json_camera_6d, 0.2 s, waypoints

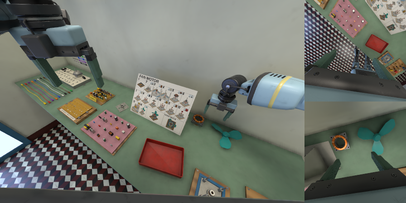R 363 78 589, 0 75 66, 85 35 -39, 94. L -201 -53 274, 0 74 67, 100 2 -2, 110. Base. Head 2 42. Camera 608, 0 -74 -67
{"right": {"position": [0.363, 0.078, 0.589], "rotation": [0.526, -0.565, 0.636, 0.850, 0.348, -0.395], "gripper": 0.094}, "left": {"position": [-0.201, -0.053, 0.274], "rotation": [0.032, -0.669, 0.743, 0.999, 0.020, -0.025], "gripper": 0.110}, "base": [0.000, 0.000, 0.000], "head": [0.034, 0.734]}

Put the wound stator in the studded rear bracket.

{"right": {"position": [0.358, 0.076, 0.603], "rotation": [0.526, -0.565, 0.636, 0.850, 0.348, -0.395], "gripper": 0.094}, "left": {"position": [-0.201, -0.053, 0.274], "rotation": [0.032, -0.669, 0.743, 0.999, 0.020, -0.025], "gripper": 0.110}, "base": [0.000, 0.000, 0.000], "head": [0.034, 0.734]}
